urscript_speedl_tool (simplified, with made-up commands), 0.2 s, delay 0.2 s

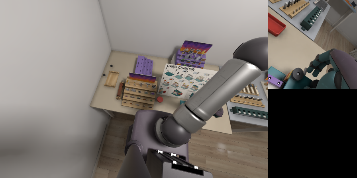R 577 767 174, 0 100 0, 98 0 -19, 28, tips 13 24 125, 24 67 125, 6 67 125, -10 40 66, -21 39 60. Base. Camera 880, 0 90 43, 100 0 0

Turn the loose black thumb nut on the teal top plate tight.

speedl(in_tool([-0.127, 0.049, 0.002, 0.00, 0.00, 0.00]), a=5)
rq_move(188)
set_thumb([-0.007, -0.002, 0.003])
set_index([0.000, 0.000, 0.000])
set_middle([0.000, 0.000, 0.000])
set_ring([0.000, 0.000, 0.000])
set_little([0.000, 0.000, 0.000])
set_base([0.002, -0.001, 0.00])
